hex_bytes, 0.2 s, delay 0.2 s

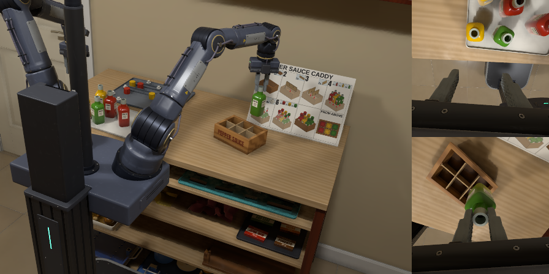R 269 703 1618, 0 100 0, 100 0 8, 22. L -479 722 1693, 0 100 0, 91 0 -42, 66. Base. Camera 962, 4 50 86, 100 -7 0

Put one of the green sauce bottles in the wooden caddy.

800800800800800800FFF80080080080080080066D800800800
